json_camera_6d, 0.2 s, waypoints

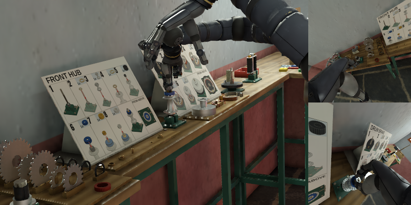R 54 -57 1871, 7 97 23, -5 -22 97, 9, tips 14 35 124, 24 58 125, 6 60 125, -10 43 56, -22 42 51. L 52 -92 1141, 7 97 22, 99 -4 -14, 96, tips 15 12 123, 21 -106 124, 4 -106 125, -13 -107 122, -28 -104 102. Base. Camera 1353, -7 -97 -22
{"right": {"position": [0.054, -0.057, 1.871], "rotation": [-0.997, 0.075, -0.033, -0.049, -0.222, 0.974], "gripper": 0.009, "thumb": [0.014, 0.035, 0.124], "index": [0.024, 0.058, 0.125], "middle": [0.006, 0.060, 0.125], "ring": [-0.010, 0.043, 0.056], "little": [-0.022, 0.042, 0.051]}, "left": {"position": [0.052, -0.092, 1.141], "rotation": [0.125, -0.227, 0.966, 0.990, -0.040, -0.138], "gripper": 0.096, "thumb": [0.015, 0.012, 0.123], "index": [0.021, -0.106, 0.124], "middle": [0.004, -0.106, 0.125], "ring": [-0.013, -0.107, 0.122], "little": [-0.028, -0.104, 0.102]}, "base": [0.000, 0.000, 0.000]}

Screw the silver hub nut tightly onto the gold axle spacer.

{"right": {"position": [0.056, -0.057, 1.872], "rotation": [-0.996, 0.079, -0.036, -0.052, -0.220, 0.974], "gripper": 0.000, "thumb": [0.018, 0.057, 0.115], "index": [0.021, 0.049, 0.121], "middle": [0.006, 0.049, 0.119], "ring": [-0.010, 0.043, 0.056], "little": [-0.021, 0.042, 0.051]}, "left": {"position": [0.052, -0.093, 1.141], "rotation": [0.125, -0.227, 0.966, 0.990, -0.039, -0.138], "gripper": 0.096, "thumb": [0.015, 0.012, 0.123], "index": [0.021, -0.106, 0.124], "middle": [0.004, -0.106, 0.125], "ring": [-0.013, -0.107, 0.122], "little": [-0.028, -0.104, 0.102]}, "base": [0.000, 0.000, 0.000]}
